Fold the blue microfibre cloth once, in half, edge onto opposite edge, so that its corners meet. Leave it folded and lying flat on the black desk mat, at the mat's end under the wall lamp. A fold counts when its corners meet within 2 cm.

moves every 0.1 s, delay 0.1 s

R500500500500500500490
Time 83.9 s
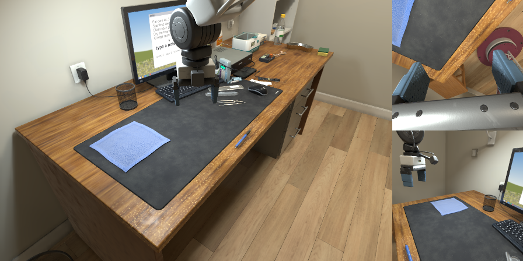C536 R498580399500600500599500514094e582437305

R495501502500501500500
R489504505500503500480
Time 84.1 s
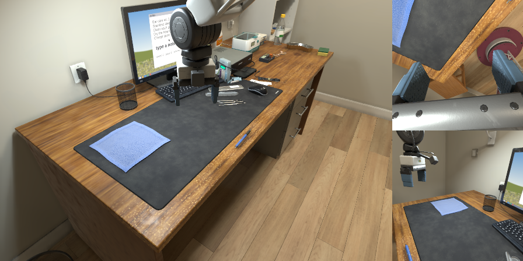C536 R498580399500600500599500514094e582437306

R477509510500506500500
R463515515500510500474
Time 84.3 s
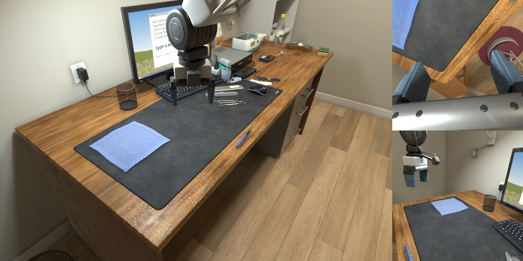C536 R495581400500600500599500511083e581437307

R453519520500512500500
R448522522500514500490
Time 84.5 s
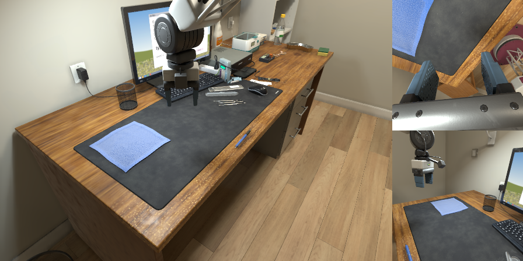C536 R488583403500600500600500505065e575441312

R446524522500515500500
R446525522500515501490
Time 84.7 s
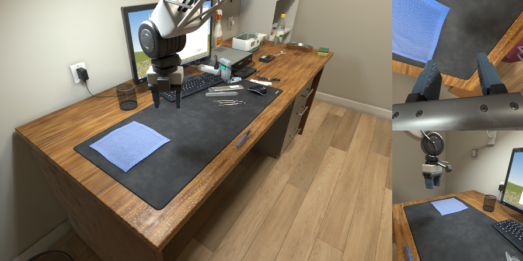C536 R474589409501600500600499491055e566446318

R446525522500515501500
R448525522501515500491
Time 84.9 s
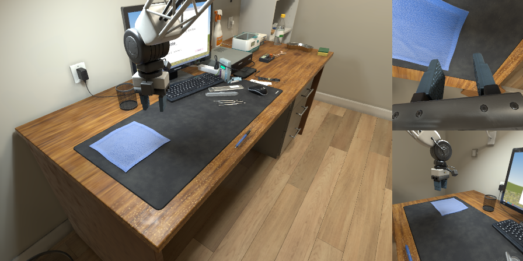C536 R462595414500600499598500480044e557453324

R450526522501515500500
R450527521500515501490
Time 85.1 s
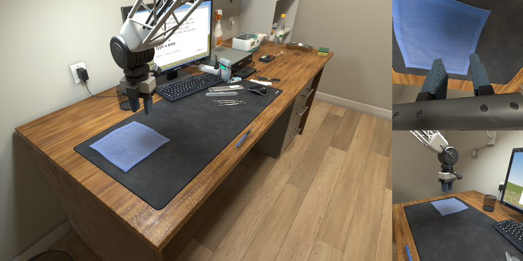C536 R451600419501600500595499469035e548460330

R451528520500515501500
R452528520500515500500
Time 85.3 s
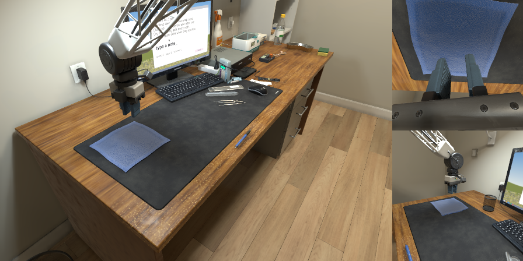C536 R440606423500600499591499459025e540468335

R456527519501514500500
R460525516501513501500
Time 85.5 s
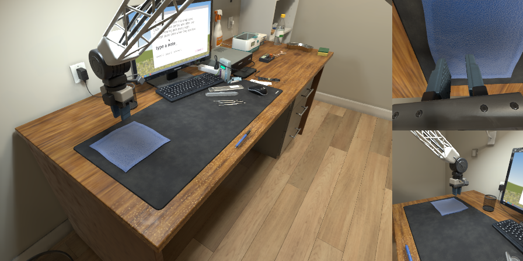C536 R430612428501600499586499449025e532476340

R469519513500511501500
R480513509500507500500
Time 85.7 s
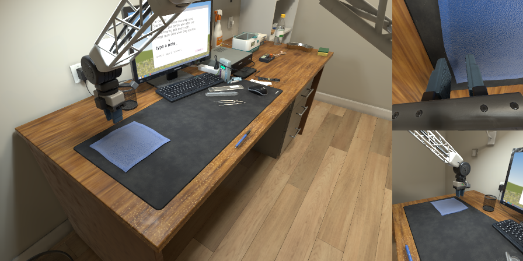C536 R424616430500600500582500443025e525484344

R489507505500503500500
R496503501500501501500
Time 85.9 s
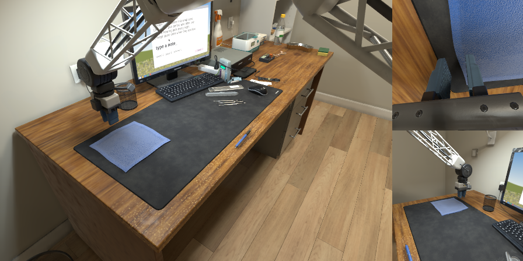C536 R418619433501600500578499438025e522489346

hold
hold
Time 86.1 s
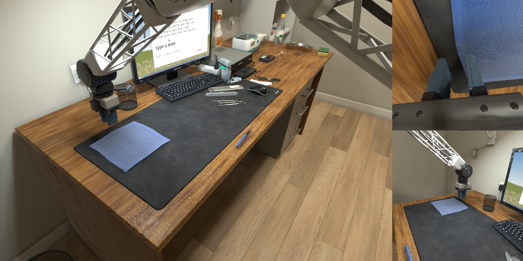C536 R418620433500600499578500437025e521490346

R501502500
R501510499
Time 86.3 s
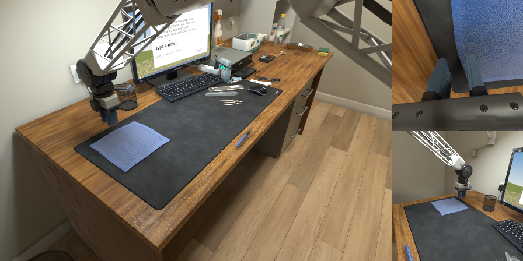C536 R418620433500600500578500437025e521490346

R502520497
R502524497500499500500
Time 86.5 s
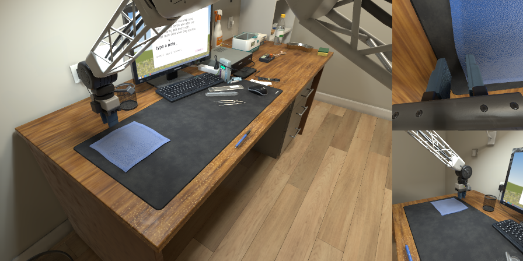C536 R418621432500600500578500437025e521491346

R502521498
R501516499
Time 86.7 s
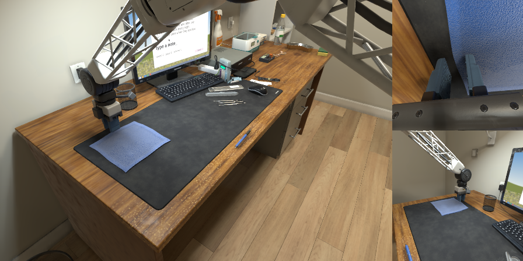C536 R419628432500600500578500438025e520493347

R500511500
R500506500
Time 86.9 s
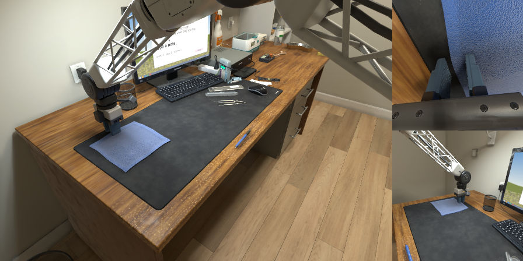C536 R419631432500600500578500438025e519494348

hold
hold
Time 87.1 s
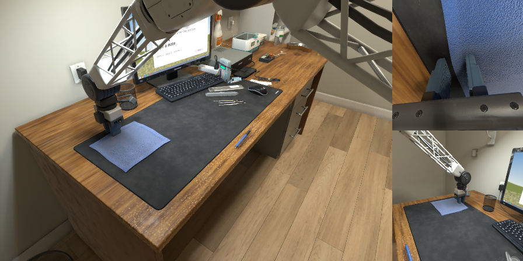C536 R419631432500600500578500438025e519495348

R503502498500500500488
R505502497500500500475
R505502496
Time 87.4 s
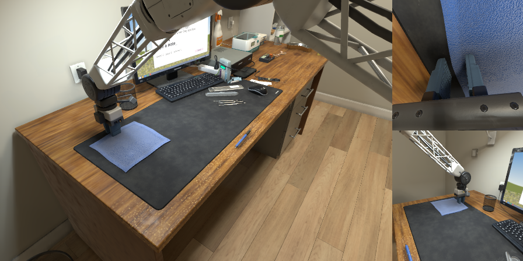C536 R419631431500600500578500438025e519494348

R504502496
hold
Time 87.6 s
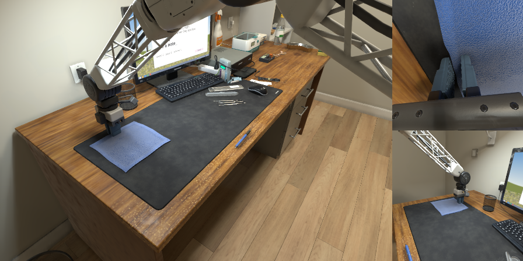C536 R420631430500600500578500438007e520494347

R502503500
hold
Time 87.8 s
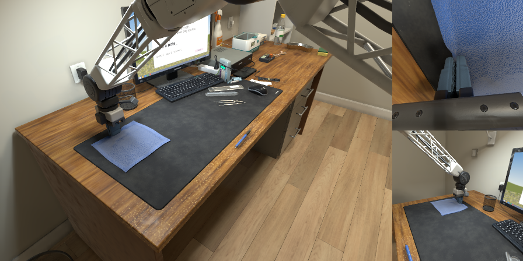C536 R421631430500600500579500438003e520493347

hold
R505494497
R509486494
